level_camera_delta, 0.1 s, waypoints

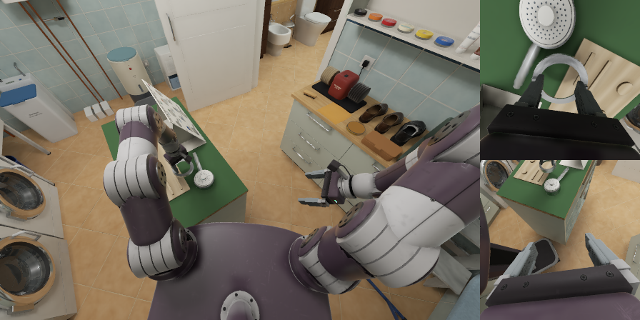R 235 579 264, -61 73 30, 40 -5 92, 94. L -297 776 477, 0 100 0, -68 0 -73, 61. Base. Camera 871, 0 83 55, 100 0 0

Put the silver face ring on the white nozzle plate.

R500500500500500500500 L518500493500482500508 B500500500
